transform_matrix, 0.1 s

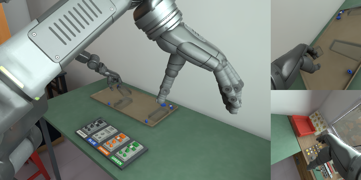R 579 -179 473, 0 0 -100, 100 0 0, 96, tips 15 -12 123, 21 106 124, 4 106 125, -13 107 122, -28 104 102. L 208 666 66, 4 2 -100, -85 -52 -4, 24, tips 15 -28 124, 24 -66 126, 6 -67 125, -10 -40 66, -21 -39 59. Base. Camera 529 -522 661, -14 88 -45, 99 14 -3
right matrix: -0.002 1.000 -0.001 0.579 1.000 0.002 -0.004 -0.179 -0.004 -0.001 -1.000 0.473; gripper: 0.096; thumb: 0.015 -0.012 0.123; index: 0.021 0.106 0.124; middle: 0.004 0.106 0.125; ring: -0.013 0.107 0.122; little: -0.028 0.104 0.102
left matrix: 0.518 -0.854 0.042 0.208 -0.855 -0.518 0.018 0.666 0.007 -0.045 -0.999 0.066; gripper: 0.024; thumb: 0.015 -0.028 0.124; index: 0.024 -0.066 0.126; middle: 0.006 -0.067 0.125; ring: -0.010 -0.040 0.066; little: -0.021 -0.039 0.059
base: 0.000 0.000 0.000

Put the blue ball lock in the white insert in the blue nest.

right matrix: -0.002 1.000 -0.003 0.579 1.000 0.002 -0.004 -0.179 -0.004 -0.003 -1.000 0.473
left matrix: 0.684 -0.728 0.037 0.200 -0.729 -0.684 0.033 0.731 0.001 -0.050 -0.999 0.067; thumb: 0.015 -0.027 0.125; ring: -0.010 -0.041 0.066
